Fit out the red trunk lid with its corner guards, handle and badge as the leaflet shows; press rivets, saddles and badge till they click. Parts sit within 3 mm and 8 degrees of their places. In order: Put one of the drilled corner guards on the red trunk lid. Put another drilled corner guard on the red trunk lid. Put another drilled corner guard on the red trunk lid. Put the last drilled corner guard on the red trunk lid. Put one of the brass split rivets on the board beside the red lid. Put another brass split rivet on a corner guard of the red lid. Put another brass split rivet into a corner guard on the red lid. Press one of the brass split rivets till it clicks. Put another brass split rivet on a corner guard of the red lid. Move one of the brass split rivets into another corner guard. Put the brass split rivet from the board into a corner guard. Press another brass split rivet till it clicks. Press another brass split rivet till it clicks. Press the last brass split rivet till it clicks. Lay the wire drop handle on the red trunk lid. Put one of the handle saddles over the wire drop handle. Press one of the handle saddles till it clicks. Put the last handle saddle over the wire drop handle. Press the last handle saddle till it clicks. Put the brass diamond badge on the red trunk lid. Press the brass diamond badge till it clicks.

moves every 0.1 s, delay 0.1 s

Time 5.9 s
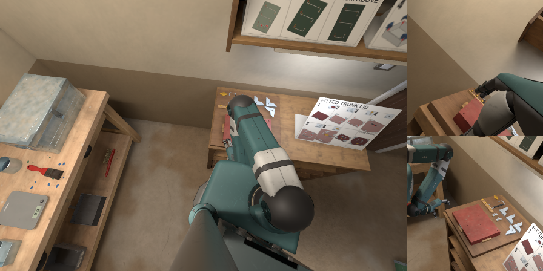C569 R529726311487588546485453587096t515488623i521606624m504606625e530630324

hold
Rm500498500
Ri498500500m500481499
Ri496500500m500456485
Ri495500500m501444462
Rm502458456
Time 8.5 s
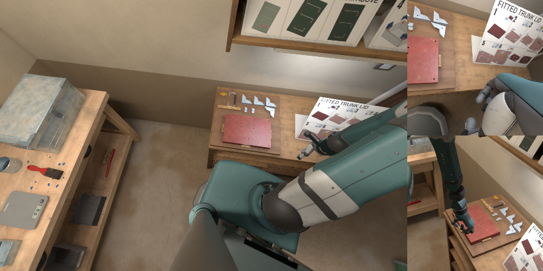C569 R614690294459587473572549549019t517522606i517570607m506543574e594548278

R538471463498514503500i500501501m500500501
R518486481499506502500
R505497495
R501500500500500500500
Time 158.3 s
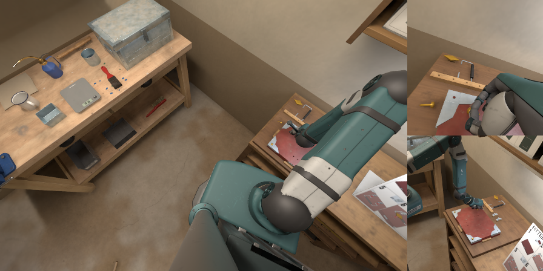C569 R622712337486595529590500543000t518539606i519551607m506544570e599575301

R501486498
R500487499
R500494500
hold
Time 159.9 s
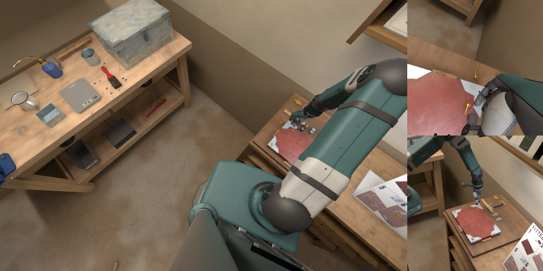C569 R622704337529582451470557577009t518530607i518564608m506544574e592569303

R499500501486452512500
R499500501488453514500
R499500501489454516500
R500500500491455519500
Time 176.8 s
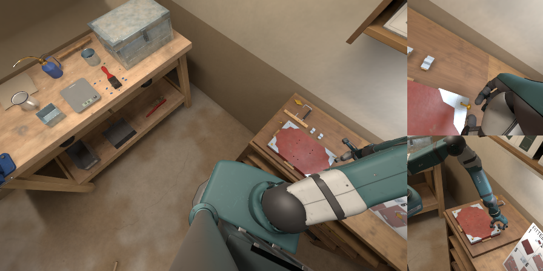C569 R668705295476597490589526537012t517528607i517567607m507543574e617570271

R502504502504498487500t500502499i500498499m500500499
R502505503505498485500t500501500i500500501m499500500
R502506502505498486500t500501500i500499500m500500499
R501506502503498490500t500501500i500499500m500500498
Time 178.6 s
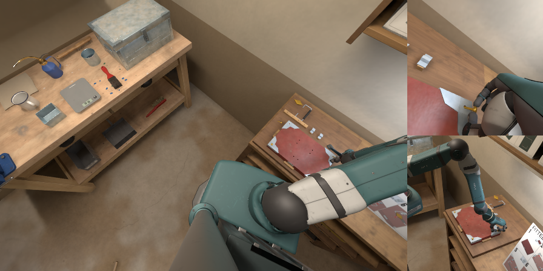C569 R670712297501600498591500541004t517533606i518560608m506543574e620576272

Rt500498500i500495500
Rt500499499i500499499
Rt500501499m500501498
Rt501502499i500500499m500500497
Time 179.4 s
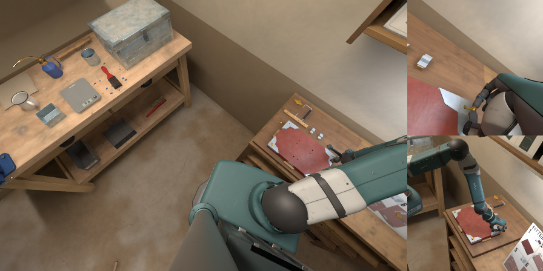C569 R670712297501600498591500541001t518534606i519557608m506543570e620576272

Rm500500499
hold
R500500500499497498500
R500499501496492496500
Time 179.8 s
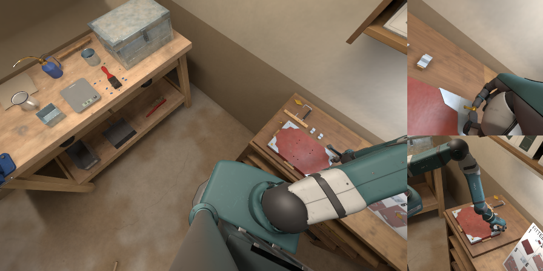C569 R670712297501600498591500541001t518534606i519557608m506543568e620576272

R500499502494489495500
R500499502493488494500
R500499502493488493500
R500499502493488493500
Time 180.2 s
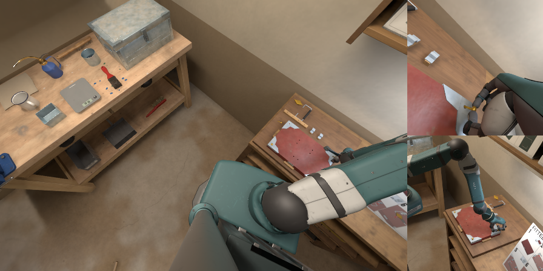C569 R670712297510599489583497556001t518534606i519557608m506543568e619576274

R500499502493489493500
R499499502493489494500
R499499502493489494500
R499499502493489493500
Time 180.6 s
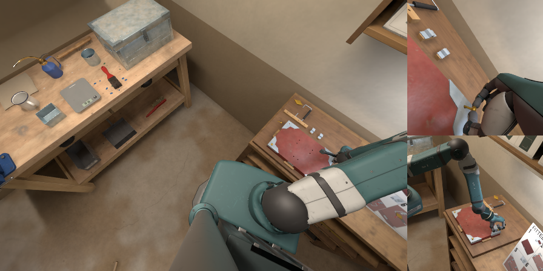C569 R671711298523596482572496569001t518534606i519557608m506543568e619576275

R499500502493489493500
R499500503493489493500
R499499503493489493500
R498499502492489493500
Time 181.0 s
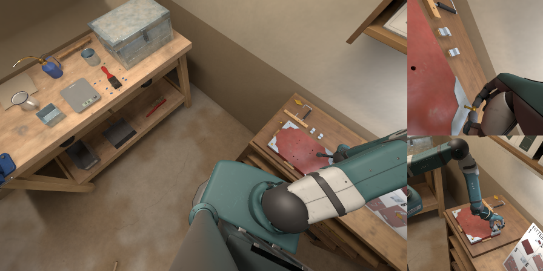C569 R671711298534591478561497579001t518534606i519557608m506543568e619577276

R498500502492489493500
R498500502493490493500
R499500502493490492500
R499500502492490492500
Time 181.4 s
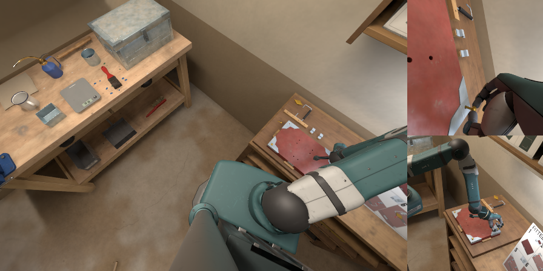C569 R671710299547584474547500588001t518534606i519557608m506543568e618578277

R498500502492490492500
R498500502492490492500
R498500501494492494500
hold
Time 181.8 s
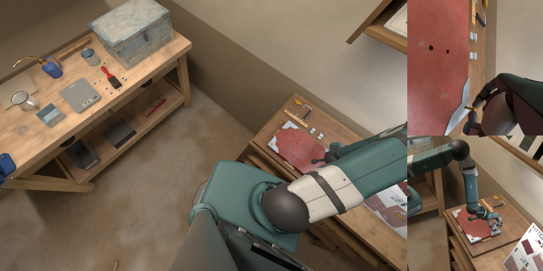C569 R671710300562573474532507594001t518534606i519557608m506543568e618580279

hold
R501500500500500500500
hold
R500501500
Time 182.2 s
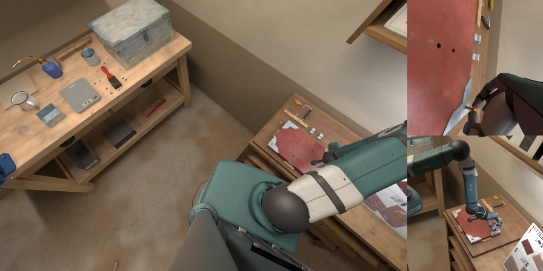C569 R671710300564572474531508595001t518534606i519557608m506543568e618580279

R500502500
R500503500
R500503500
R500504500
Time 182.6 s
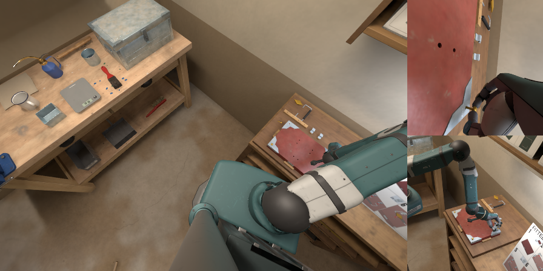C569 R671711300564572474531508595001t518534606i519557607m506543568e619581280

R501504500
R501503500
Rt500501500i500498500
hold
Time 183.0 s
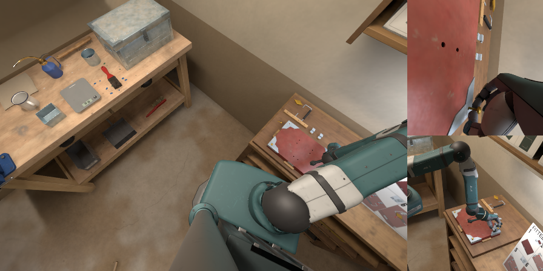C569 R671712300564572473531508595000t518535606i519555607m506543568e619582280

Rt500501500
Rt500502500i500499500
Ri500499500
R500500499502502502500
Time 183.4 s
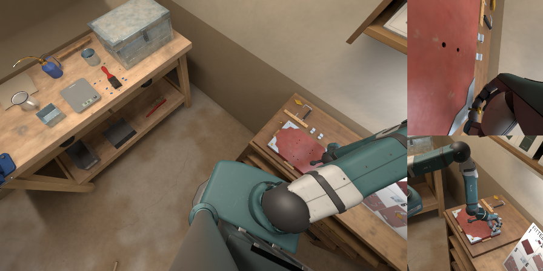C569 R671712300564572474531508595000t518536606i519554607m506543568e619582280

R501500499505506505500i500498499
R501500498508509508500t500501499
R501500498509511509500
R501500498509511508500i500499500
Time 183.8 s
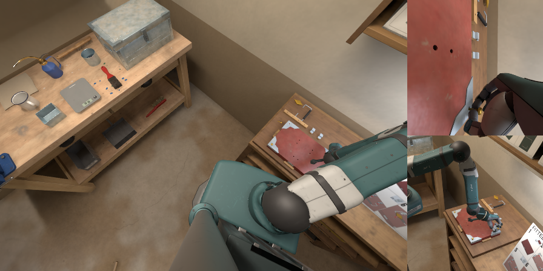C569 R671712299555579474540503592000t518537606i519553607m506543568e619580278

R501500499508511508500
R500500498508511508500t500501500
R500500498508511508500
R500500498508511508500
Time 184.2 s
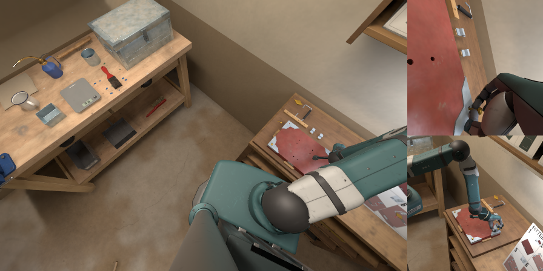C569 R671713299541588476554498584000t518537606i519554607m506543568e619579277

R501500498508511508500i500498500
R501500498508512507500
R500500498508512507500t500502499
R500501498507512507500
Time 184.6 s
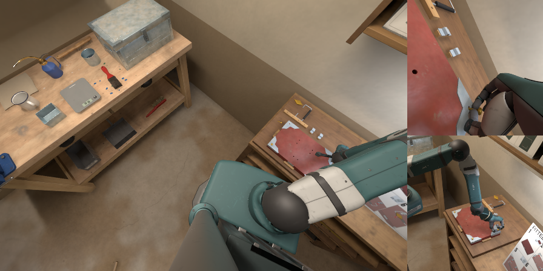C569 R670713298528594480567496574000t518537606i519553608m506543568e619578276

R500501498507512507500
R500500499506509506500
hold
Ri501498499
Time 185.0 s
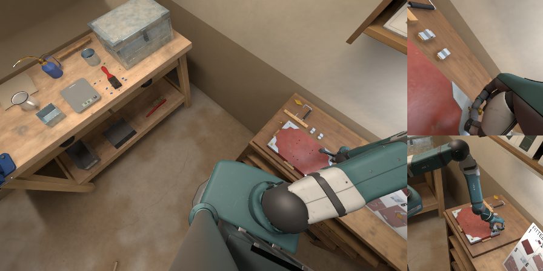C569 R670713298515598487579496562000t518537606i519553608m506543568e620577275

R499500499500500500500t500501500
hold
R500500500i500499500
Rt500500499i499500500
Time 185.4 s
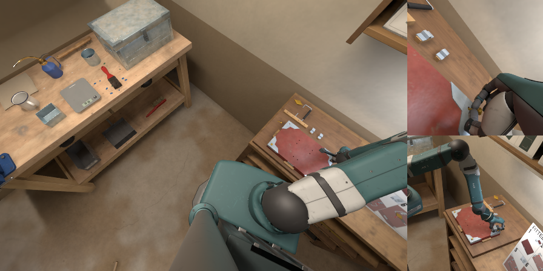C569 R670713298515598487579496561000t518537606i520553608m506543568e620577275

Rt500498500i499502500
Rt500495501i499505500
Rt500490501i499512499m500500502
Rt500493501
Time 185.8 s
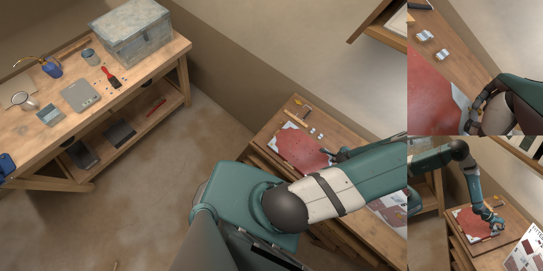C569 R670713298515598487579496561001t518534606i519556608m506543568e620577275

Rt499496500i499507500m500500502
Rm500500504
R500498500
R499495500
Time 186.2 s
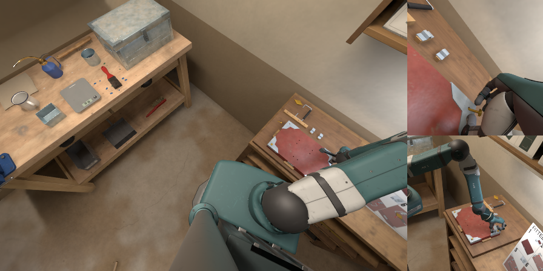C569 R670713298515598487579496561011t517529607i517565608m506543571e620577275

R499493500501501501500
R500493500501503503500
R501493498502506505500m500500501
R502493496503509507500
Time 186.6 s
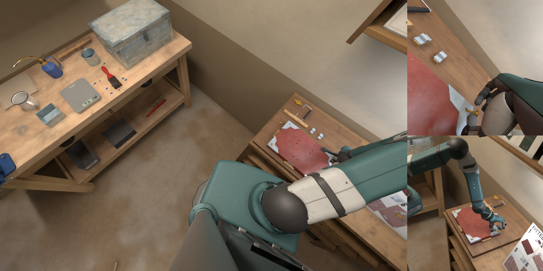C569 R670711298513598488580497559011t517529607i517566608m506543574e619575274

R502493495504511509500
R502493495504512510500
R502495496503510508500
hold
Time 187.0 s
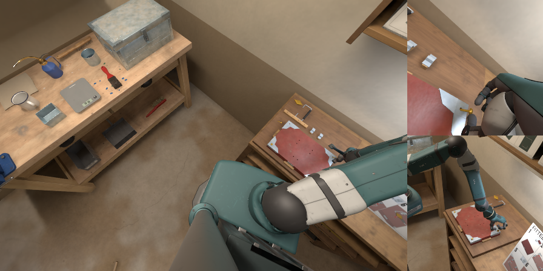C569 R670708296497600493589506545011t517529607i517566608m507543574e618571272

hold
hold
R499501502506508498500
R498502504513515497500
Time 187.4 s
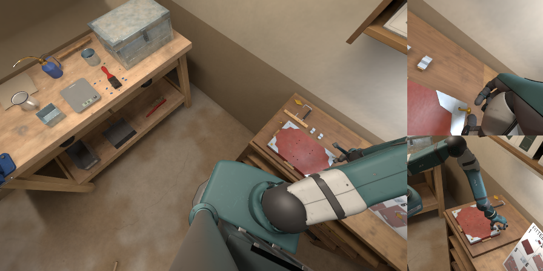C569 R670708296495600493590507543011t517529607i517566608m507543574e618571271

R498503504515517497500
R498504504514515497500
R499506503511511498500
R499508502507507499500
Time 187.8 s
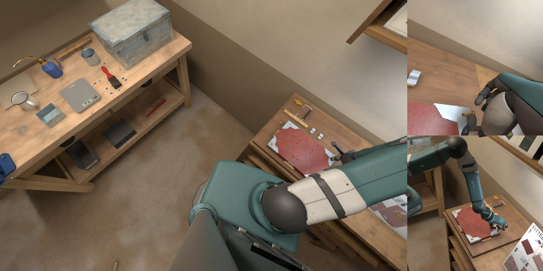C569 R669709298500599514598497522011t517529607i517566608m506543574e619574272

R499509501504504499500
R499507500
R498504498500500500500
R497502497
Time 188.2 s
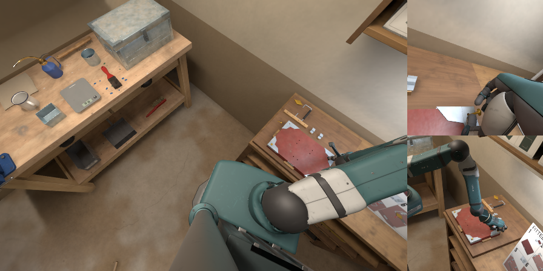C569 R669712299502598521599494515011t517529607i517566608m506543574e620577273

R497500496
R498500496500501500500
R499500496
R498500496
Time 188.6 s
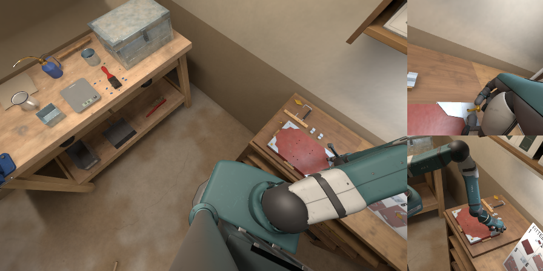C569 R668712298503598520599495514011t517529607i517566608m506543574e621577272

R498500496
R498500497
R500500498
R502499499500501500500
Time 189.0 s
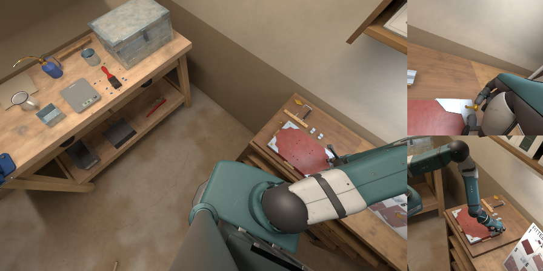C569 R667712296503598520599495514011t517529607i517566608m507543574e621577271

R503499500
R503499500
R502499500
hold
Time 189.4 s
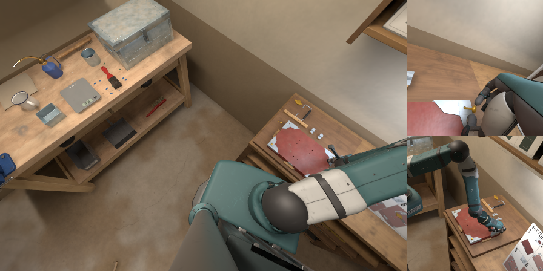C569 R668712296503598520599495513011t517529607i517566608m506543574e621577271

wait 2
R500501500
R500502500t501505500i501495500
hold
Ri500495500
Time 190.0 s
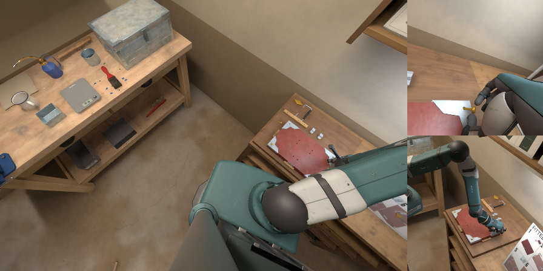C569 R669713296503598520599495513008t518531607i518563608m507543574e621577271

Rt500502500i501495500
Ri500495500
Rt500501500i501495500
Rt500498499i500499499
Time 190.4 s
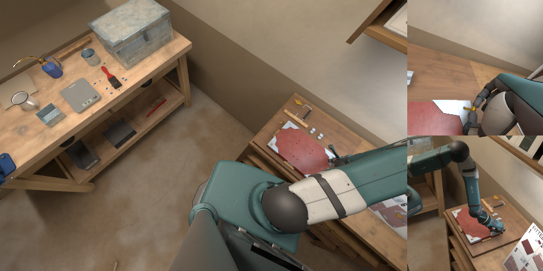C569 R669713296503598520599495513002t518534607i519558608m507543574e621577271

Rt500501498i500499498m500500498
Rm500500497
Rt500503499i500498499m500500497
Ri500498500m500500497
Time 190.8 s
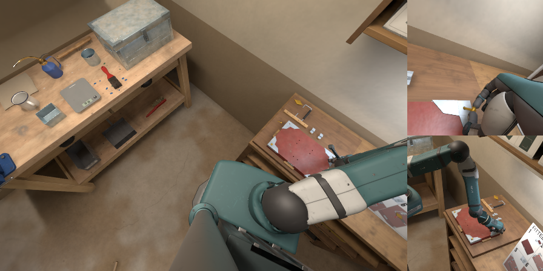C569 R669712296503598520599495513002t518533606i519557607m507543573e621577271

Rm500500497
Rm500500497
Ri500497499
Rm500501498
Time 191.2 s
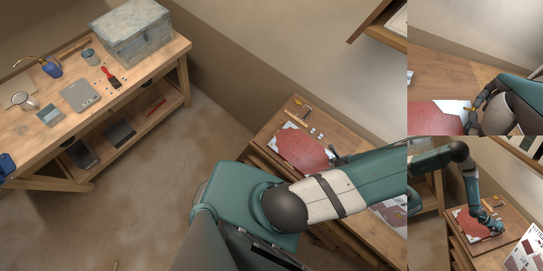C569 R669712296503598520599495513001t518534606i518557608m507543569e621577271

R500500500499499500500
R501500501496495498500
R501499502493490496500
R501499502491488495500
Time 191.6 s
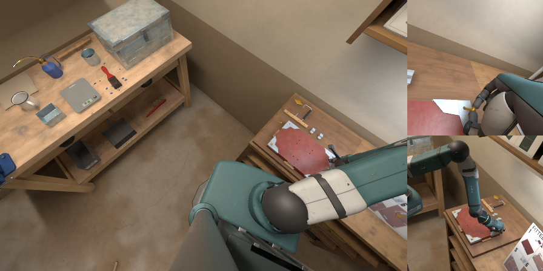C569 R669712296503598518598494516001t518534606i519556608m507544567e621577271

R501499502491488495500
R501498502491488495500
R501498502491488494500
R500499502491488494500
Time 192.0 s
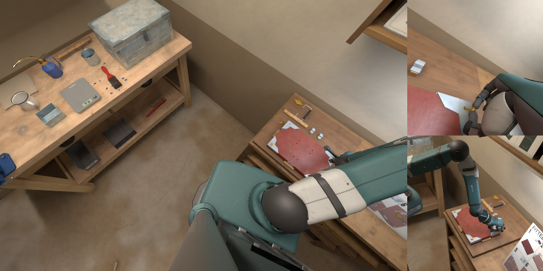C569 R669712296508599506593490535001t518534606i519556608m507544567e620577272

R500499503491488495500t500502499
R500499503491488495500
R500499503491488494500
R499499503491488494500m500499501
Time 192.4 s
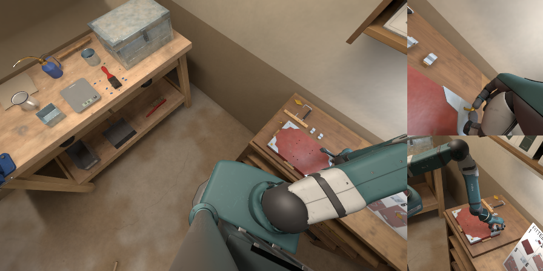C569 R670711297518598494583488554001t518534606i519556608m507544567e620577274

R499499503490488495500
R500499502490488495500
R500499502491488494500
R499499503491488494500
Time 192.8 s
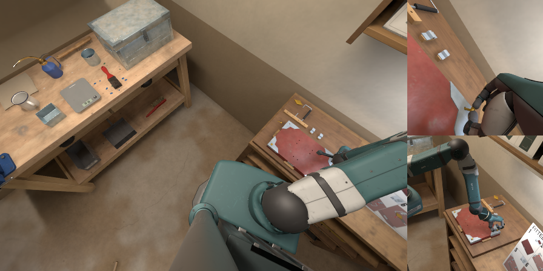C569 R670711298528595484571491570000t518534606i519556608m507543568e619577275

R499499503491488494500
R499500503491488494500
R499500503491488494500
R499500502491489494500
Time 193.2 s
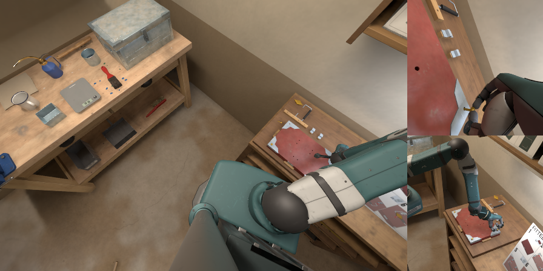C569 R670710299540589477556495582000t517535606i519556608m507543568e618577277

R499501502491489494500
R498501502490488494500
R498500502491489494500
R499500502495493496500
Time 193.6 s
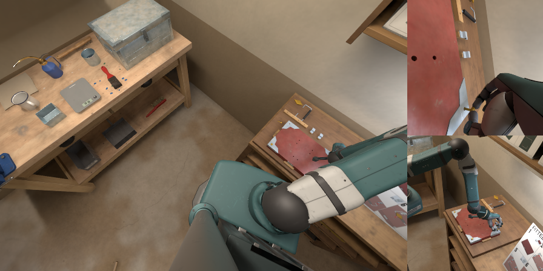C569 R670710299552581473541503591000t518535606i519556608m507543568e618578278

hold
R500500500500500500500
hold
hold
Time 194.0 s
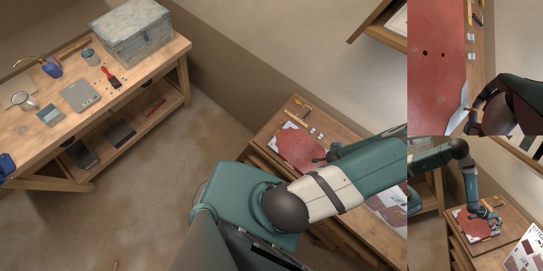C569 R670710300555579473538505592000t518535606i519556608m507543568e618578279

hold
R500501501
hold
R500502500
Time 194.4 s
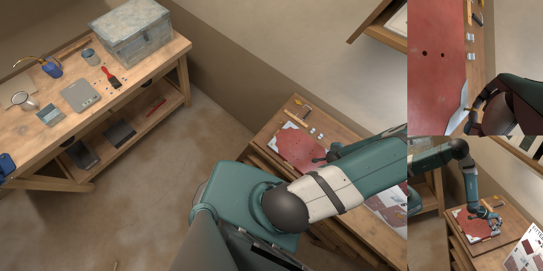C569 R670710300555579473538505592000t517535606i519556608m507543568e618578279

hold
R500503500
R500503500
R500503500
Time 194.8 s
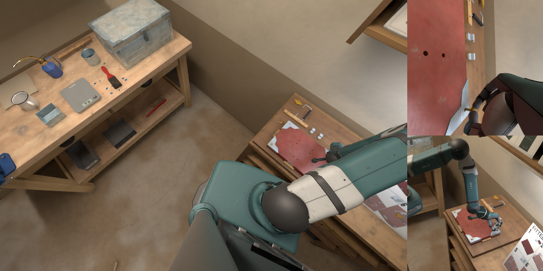C569 R670710300555579473538505592000t517535606i519556608m507543568e618578279

R500503500t502501500i501497499
Rm500501499
hold
hold
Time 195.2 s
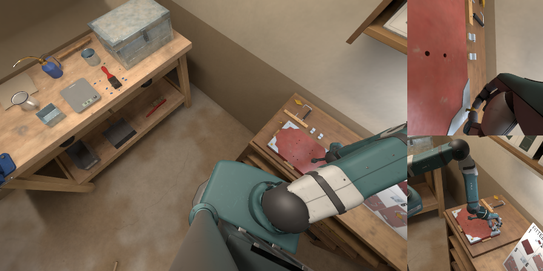C569 R670711300555579473538505592001t518534606i519556608m507544567e618579279

R500502500
R501503500
R501503500
R500503500
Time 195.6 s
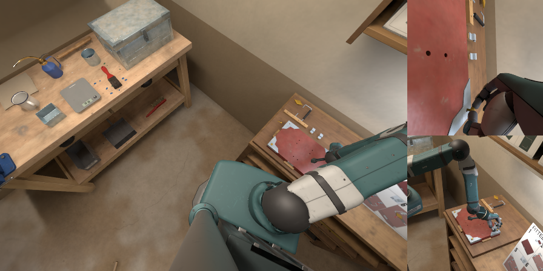C569 R670711300555579473538505592001t518534606i519556608m507544567e619579279

hold
hold
Ri500498499
Rt500501500i500499500
Rt500499500i500501500
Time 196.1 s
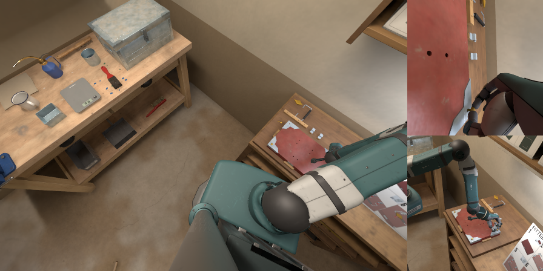C569 R670711300555579473538505592001t518534606i519556608m507544567e619580279

Rt500496500i500503500
Rt501494501i500506500
Rt500491501i499511500m500499503
Rt500496500i499508499m500499505
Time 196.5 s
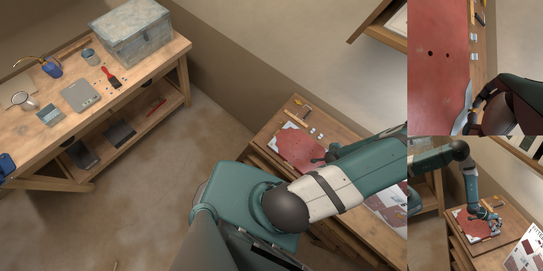C569 R670712300555579473538505592006t518531606i519559608m507544567e619580279

Ri499505500m500500505
Ri499501500m500500504
R500495500500501501500
R500491500501502502500
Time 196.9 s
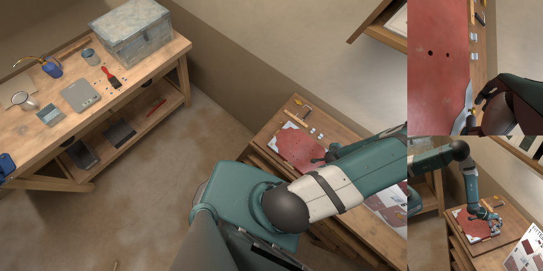C569 R670712300555579473538505592013t518527606i518567608m507544573e618579279

R500490499505507505500
R500492498509513509500
R500494498512517513500
R500495498513520514500
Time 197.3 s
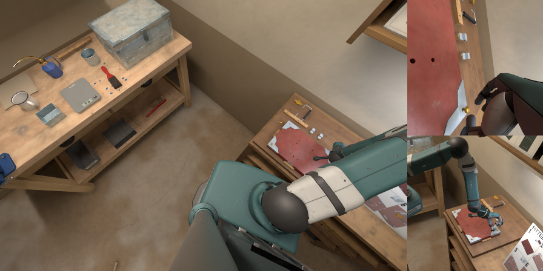C569 R670709299546585474547501588013t518527606i517567608m507543574e617575277

R500495498514521514500
R500495498513520513500
R500497498508513508500
hold
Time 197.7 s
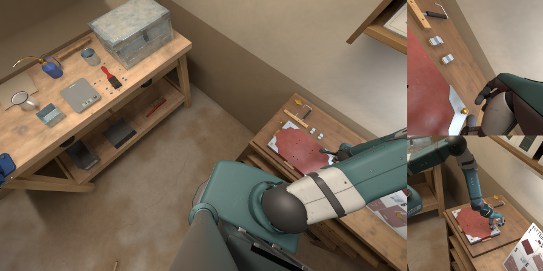C569 R668707299519597483573498568013t518527606i517567608m507543574e616571275

R500500500500501501500
hold
hold
R493501504503508510500
